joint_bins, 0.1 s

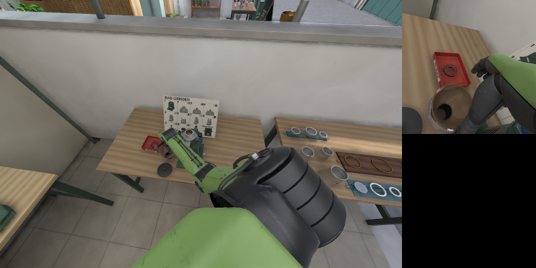R joints 21 1 71 -54 5, 606 -168 164, 0 3 -100, 100 -7 0, 96, tips 15 -20 119, 21 114 120, 4 115 121, -12 114 117. Torso joints 887. Base. Head -40 53. Camera 107 -48 893, 46 -38 -80, -64 -77 0

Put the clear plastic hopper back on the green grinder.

129 127 121 134 124 255 128 128 128 128 128 128 128 128 128 128 128 128 128 128 128 128 128 128
